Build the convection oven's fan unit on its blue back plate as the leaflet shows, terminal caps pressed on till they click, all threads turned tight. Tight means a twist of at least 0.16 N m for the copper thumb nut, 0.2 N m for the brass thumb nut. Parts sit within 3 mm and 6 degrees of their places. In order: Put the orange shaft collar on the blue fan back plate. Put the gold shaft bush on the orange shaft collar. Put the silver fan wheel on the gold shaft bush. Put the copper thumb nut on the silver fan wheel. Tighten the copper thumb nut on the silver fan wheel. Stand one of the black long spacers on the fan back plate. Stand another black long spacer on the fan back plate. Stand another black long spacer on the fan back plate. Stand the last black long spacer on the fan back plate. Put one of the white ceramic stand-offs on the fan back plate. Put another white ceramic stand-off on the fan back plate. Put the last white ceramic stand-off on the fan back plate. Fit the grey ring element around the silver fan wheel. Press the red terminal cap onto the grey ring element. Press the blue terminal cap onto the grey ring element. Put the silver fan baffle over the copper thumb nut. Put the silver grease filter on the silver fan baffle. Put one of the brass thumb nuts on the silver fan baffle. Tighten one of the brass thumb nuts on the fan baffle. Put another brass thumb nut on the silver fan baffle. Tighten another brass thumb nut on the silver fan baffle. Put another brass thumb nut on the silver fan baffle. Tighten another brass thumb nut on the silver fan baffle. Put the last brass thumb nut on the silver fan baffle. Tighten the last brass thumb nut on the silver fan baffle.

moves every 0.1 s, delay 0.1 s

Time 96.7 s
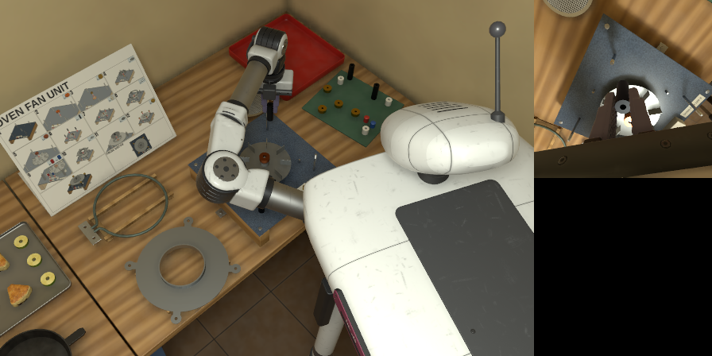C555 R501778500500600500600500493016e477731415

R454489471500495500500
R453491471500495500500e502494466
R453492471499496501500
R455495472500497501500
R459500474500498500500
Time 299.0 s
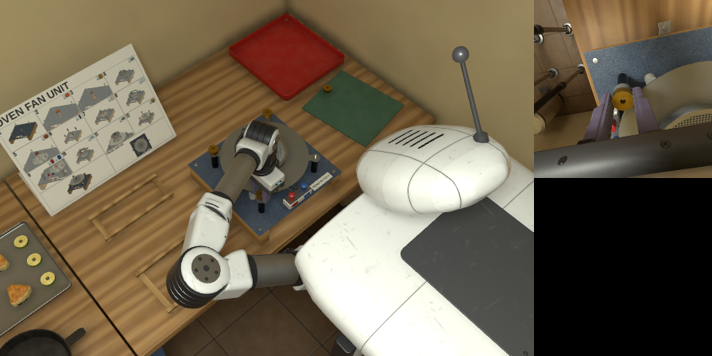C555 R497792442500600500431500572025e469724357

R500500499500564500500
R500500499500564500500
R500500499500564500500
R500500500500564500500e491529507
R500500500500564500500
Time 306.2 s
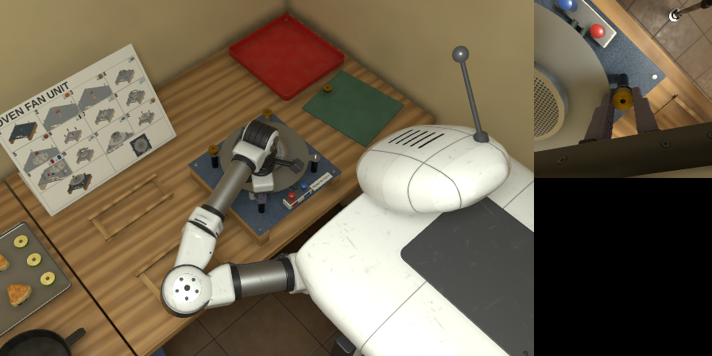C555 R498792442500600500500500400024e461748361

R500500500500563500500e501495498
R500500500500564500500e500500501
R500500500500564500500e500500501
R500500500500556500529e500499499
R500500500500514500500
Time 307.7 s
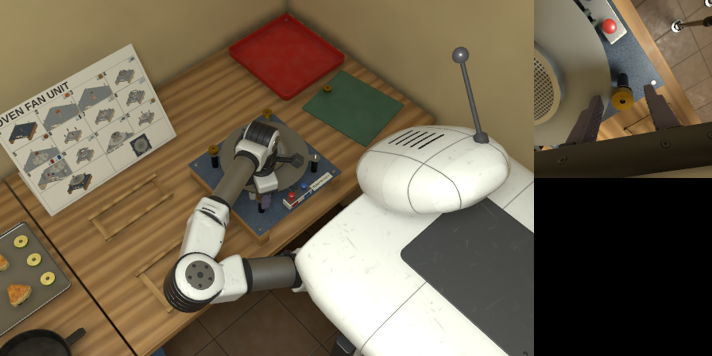C555 R497793442500600500542500409053e467730357

R500500500500436500500e500500500
R500500500500437500500e499502500
R500499500500437500500e499502500
R500500500500436500500e500500500
R500500500500436500500e500500500
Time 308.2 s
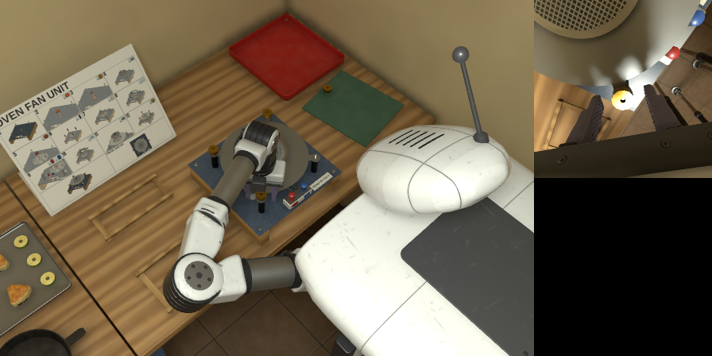C555 R497793442500600500599500487053e466730357

R500500500500436500500e502495499
R500500500500436500500e499501499
R500500500500436500500e500499499
R500500500500437500500e499502500
R500500500500437500500e500500500
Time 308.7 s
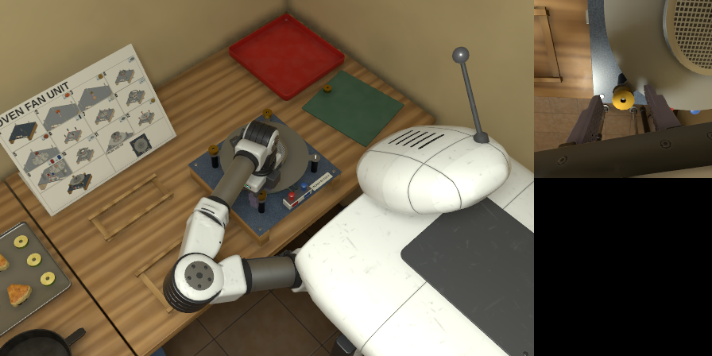C555 R497793442500600500545500590053e467730357

R500500500500436500460e500500500
R500500500500436500460
R500500500500441500460e509479498
R500500500500461500500
R500500500500484500460
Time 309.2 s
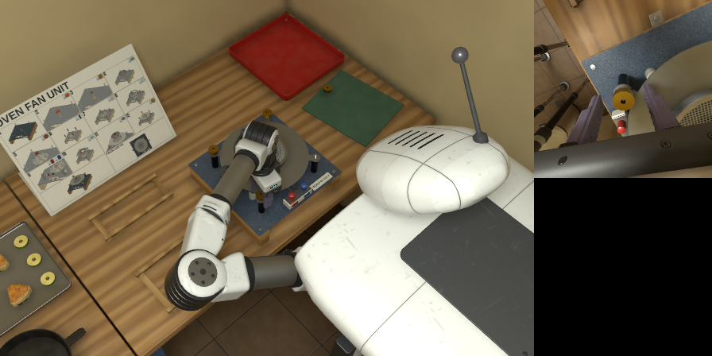C555 R497793442500600499440500580045e469725357

R500500500500497500469
hold
hold
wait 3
R500500500500525500500
R500500500500550500500
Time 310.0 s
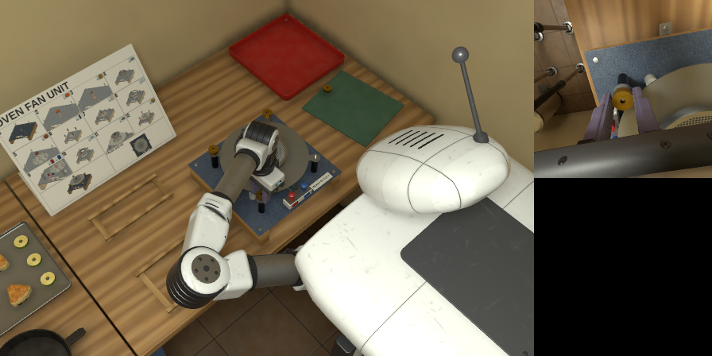C555 R497793442500600500429500571026e469723357

R500500500500563500500e487531503
R500500500500564500500
R500500500500564500500
R500500499500564500500
R500500499500563500500e492529506
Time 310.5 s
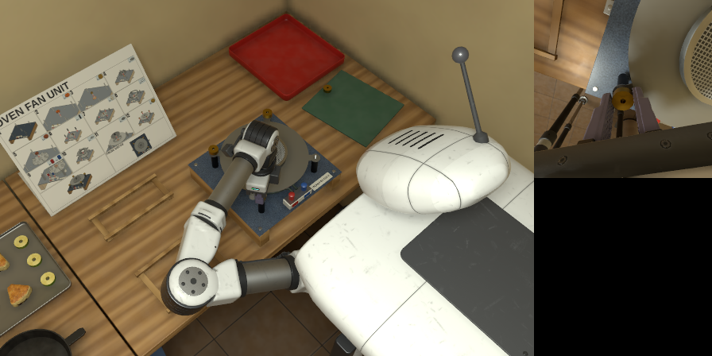C555 R497793442500600500533500594026e464737358

R500500499500563500500
R500500499500564500500e496518505
R500500499500564500500e499506501
R500500499500564500500e499505500
R500500499500564500500e501498500
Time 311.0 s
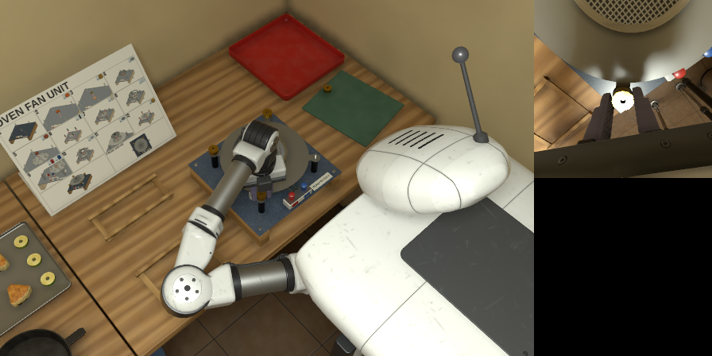C555 R497793442500600500599500511026e461747360

R500501499500564500500
R500501499500563501500e501497500
R500501499500563501500e500501501
R500500499500564500500e502493499
R500500499500564500500
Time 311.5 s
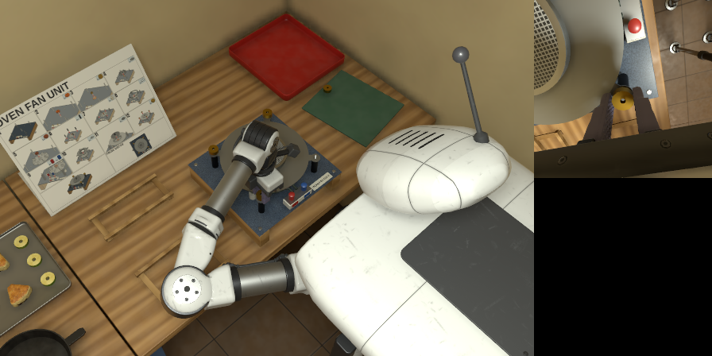C555 R497793442500600500563500422026e461748360

R500500499500564501500e500500499
R500500499500564501500e500500500
R500500499500564501500e501495498
R500501499500564500500e501498499
R500501499499564500500e500500502
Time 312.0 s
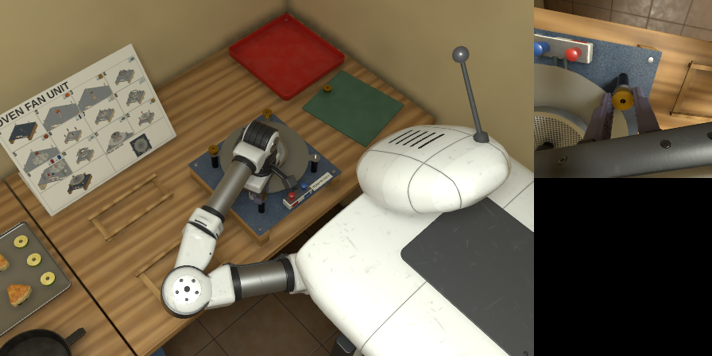C555 R497793442500600500447500415026e461748360

R500501499499564500500e500499501
R500501499500555500527
R500500499500514500500
R500500499500468500500
R500500499500442500500e507473495
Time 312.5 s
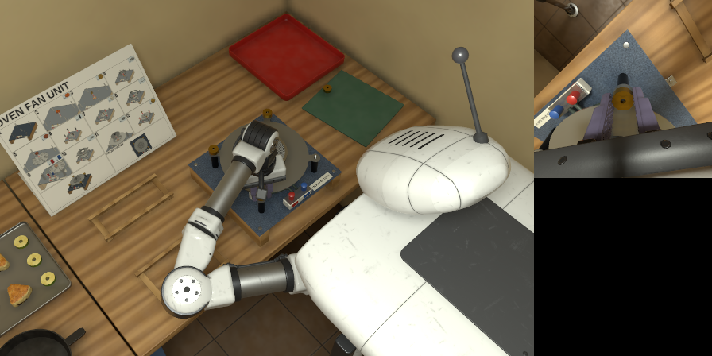C555 R497793442500600500405500468026e461749360

R500500500500436500500
R500500500500435500500
R500500500500436499500
R500500500500436499500
R500500500500437499500e507482498
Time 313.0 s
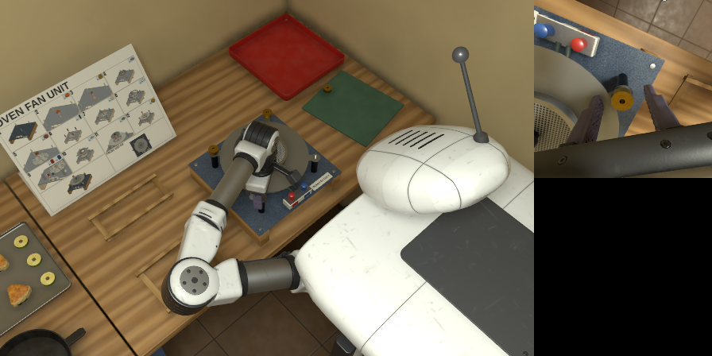C555 R497793442500600500487500401053e465735358

R500500500500437500500e505488499
R500500500500436500500e500500500
R500500500500436500500e501497499
R500500501501437500500e500501500
R500500500500437500500e501497499
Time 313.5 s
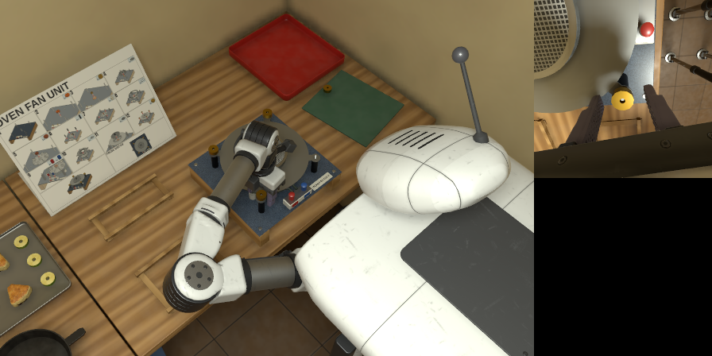C555 R497793442500600499584500445053e467730357

R500500500500436500500e499502500
R500500500500436500500e499501500
R500500500500436500500e500500500
R500500500500437500500e499502500
R500500500500436500500e500500499
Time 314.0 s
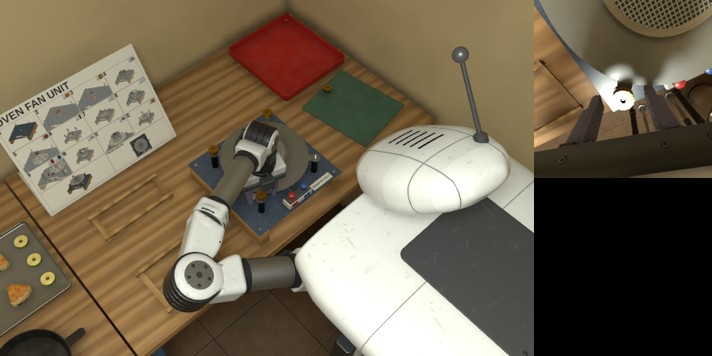C555 R497793442500600499586500552053e467730357

R500500500501436500500e499504500
R500500500500436500500e502495500
R500500500500437500500e500500500
R500500500500437500460e503494500
R500500500500437500460e500500500
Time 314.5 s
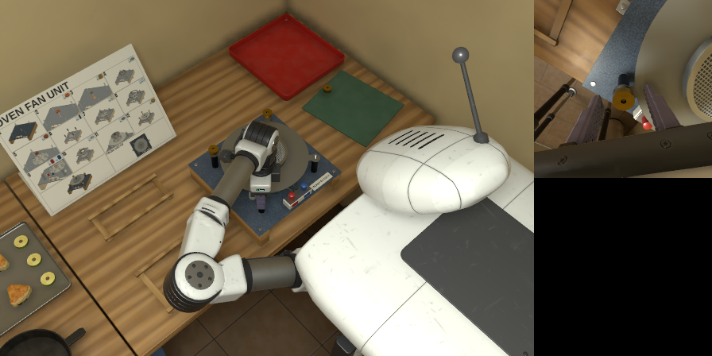C555 R497793442500600500491500600053e467729357

R500500500500440500460e502494500
R500500500500461500460
R500500500500484500464
hold
hold
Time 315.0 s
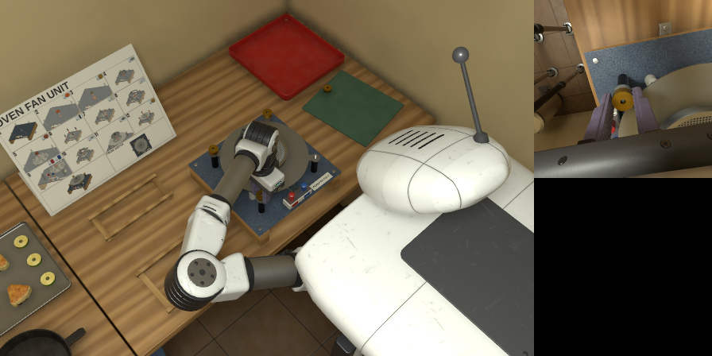C555 R497793442500600500430500571025e468727357

hold
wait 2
R500500500500524500500
R500500500500549500500
R501500500500561500500
R501500500500562500500e489530504
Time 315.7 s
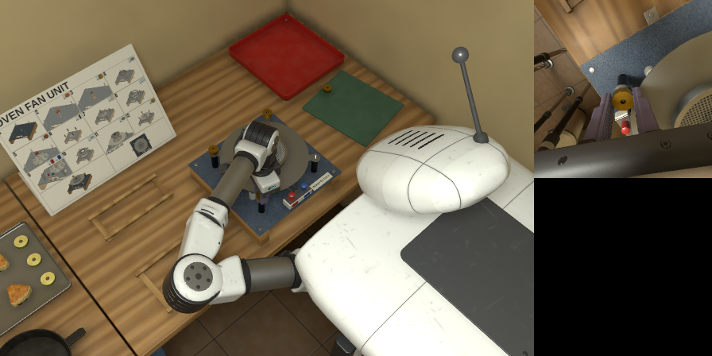C555 R497793442500600500466500594025e466731357

R501500500500562500500
R501500499500562500500
R501500499500562500500
R501500499500563500500
R500500499500563500500e498511502
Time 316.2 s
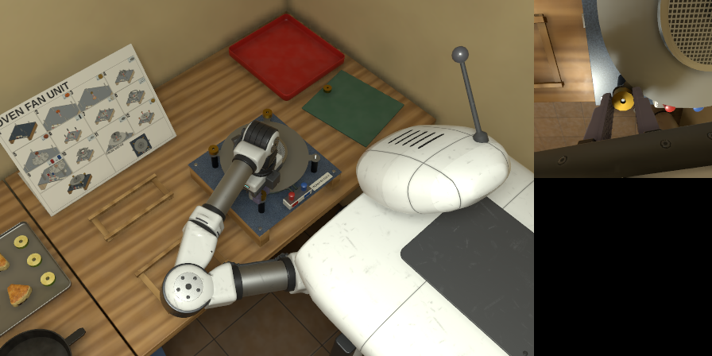C555 R497793442500600500568500573025e462744359

R500500499499562500500e498507502
R500500499499562500500e501495500
R500500500500562500500
R500500500500562500500e501496499
R500500500500562500500e500501501
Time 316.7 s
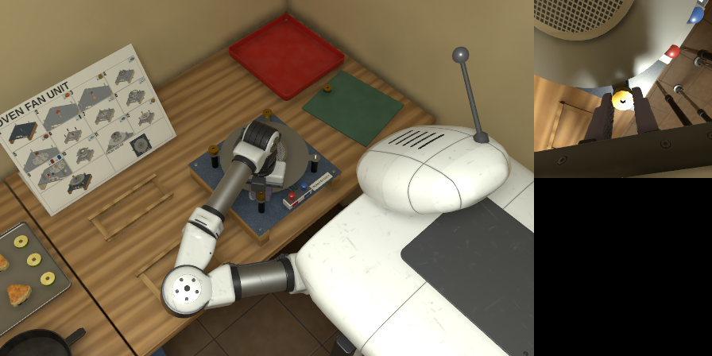C555 R497793442500600500596500473024e461748360

R500500500500562500500e500500499
R500500500500563500500e500501500
R500500500500563500500e499504501
R500500500500562500500e500499499
R500500500500562500500e500500500
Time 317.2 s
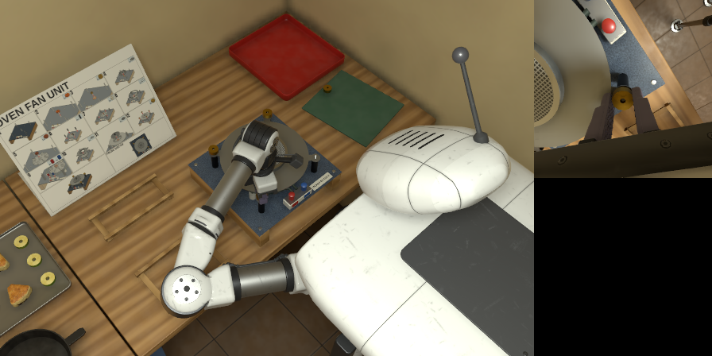C555 R497793442500600500519500402024e461748360

R500500499500562500500e501496497
R500500499500563500500e499504499
R501500499500559500500e501495498
R500500499500539500500e502492498
R500500500500517501500
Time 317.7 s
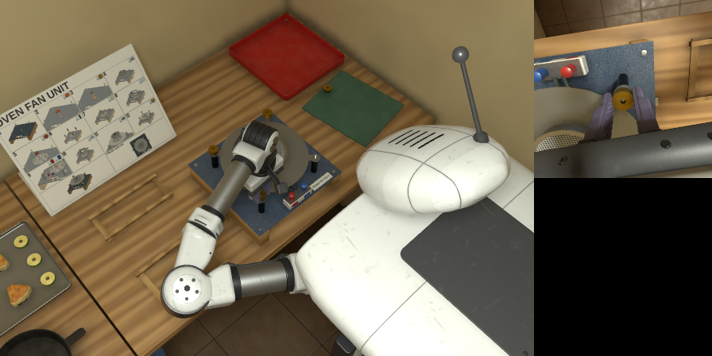C555 R498793442501600500425500433026e461747360

hold
hold
R500500500500501500510
hold
hold
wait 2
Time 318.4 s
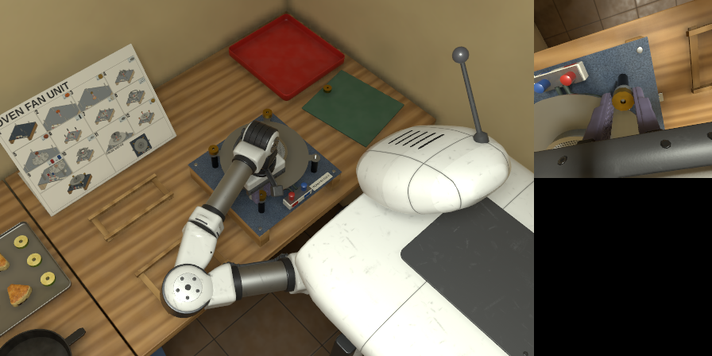C555 R497793442500600500421500438033e462746360

hold
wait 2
R500490501
R502480504500499500503
R507470515500497500500
R513468528500494500500
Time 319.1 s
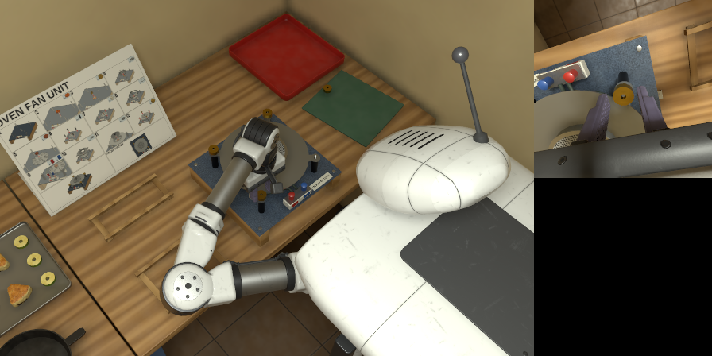C555 R498789443500600500421500438035e462744361

R518474542500488500500
R522484550500481500500
R524494553500474500500
R524499554500468500500e508481560
R524504555501465499500e509492560
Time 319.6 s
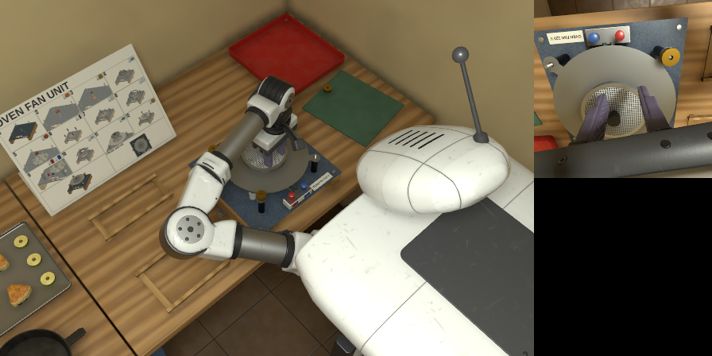C555 R506778461500600499436499424038e462729386

R524507555501464499500e510503561
R524510554501464500500e512508559
R524511554500463500500e517504556
R523513554500463500500
R523514553501463500500e523506551
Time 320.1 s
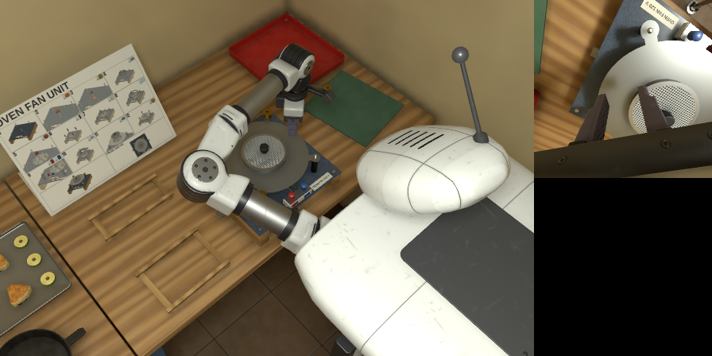C555 R519781491500600499498499400038e468728417

R523516553501464500500e523516550
R523518553501464500500e527516549
R522519553500464500500
R522520552500463500500
R522521552501463500500
